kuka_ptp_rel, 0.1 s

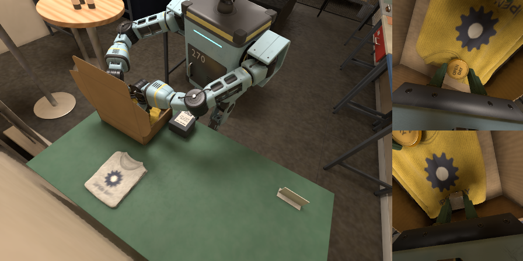R joints 68 47 -80 94 69 -79 -44, 448 -274 63, 0 -1 -100, 100 3 0, 27. L joints 74 -12 -94 62 69 -81 20, 391 -133 55, -1 1 -100, -83 -55 0, 49. Torso joints 516. Base. Camera 738 506 900, -47 -35 -81, -71 70 10

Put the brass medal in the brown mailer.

R: PTP_REL {A1 -0.13, A2 -0.11, A3 -0.06, A4 0.04, A5 -0.15, A6 0.09, A7 0.18}
R: GRIP(17.4)
L: PTP_REL {A1 -0.13, A2 -0.08, A3 -0.07, A4 -0.24, A5 -0.08, A6 0.15, A7 -0.11}
L: GRIP(41.1)
